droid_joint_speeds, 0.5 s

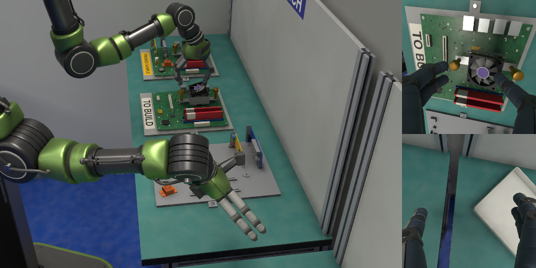R joints -3 22 82 38 -92 50, 698 -104 166, 59 13 -79, 52 -81 26, 126, tips 0 -75 146, 12 74 147, -12 74 147. L joints 47 3 103 11 -76 158, 390 535 98, -14 -5 -99, 89 43 -14, 69, tips 0 47 145, 12 -39 146, -12 -39 147. Torso joints 712. Base. Camera 806 -868 920, -21 79 -58, 96 27 2

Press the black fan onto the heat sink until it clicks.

[0.00, 0.00, 0.00, 0.00, 0.00, 0.00, 0.00, 0.000, 0.000, 0.000, 0.000, 0.000, 0.000, 0.000, 0.000, 0.000, -0.02, 0.08, -0.07, -0.01, -0.01, 0.02, 0.74, 0.000, -0.002, -0.002, 0.000, 0.000, 0.000, 0.000, 0.000, 0.000, 0.000, 0.000, 0.000, 0.000]
